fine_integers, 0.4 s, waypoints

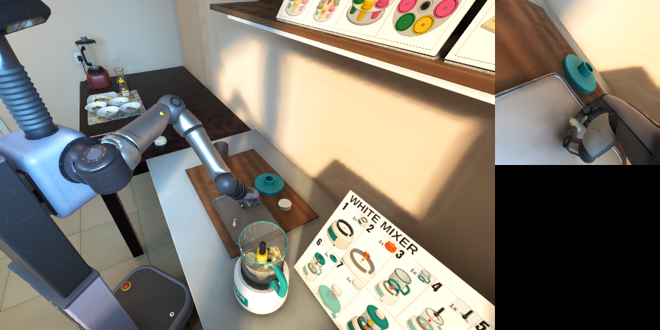R 392 -393 10, 0 0 -100, 85 -53 0, 4, tips 15 26 90, 16 49 91, 6 37 59, -8 33 53. Base. Camera -191 -677 726, 70 35 -62, 44 -90 -1
39155,-39348,970,-27476,-15222,-45,399,1480,2637,8961,1559,4894,9053,571,3697,5908,-808,3350,5285,0,0,0

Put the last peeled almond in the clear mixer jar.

38419,-40643,5720,-28213,-13831,-53,103,1449,2764,8900,1524,4707,9019,571,3700,5540,-807,3455,4958,4,1,6
